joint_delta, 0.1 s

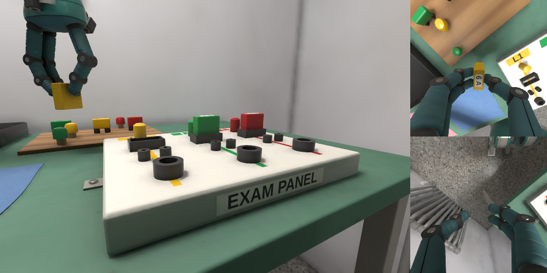R joints 151 98 -98 116 -64 96 139, 429 -305 161, -1 2 -100, 1 100 2, 34, tips 0 -26 145, 12 25 146, -12 25 147. L joints 105 98 -54 116 -72 100 -38, 440 328 119, 0 1 -100, 8 -100 -1, 12, tips 0 15 145, 12 -14 146, -12 -14 147. Torso joints 326. Base. Head 14 12. Camera 178 23 101, 95 24 -20, 25 -97 0

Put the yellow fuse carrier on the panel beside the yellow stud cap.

R500500500500500500500501t500500500i500500500m500500500 L509464511523501508469488t500483492i500512495m500513495 B500500500 E499500
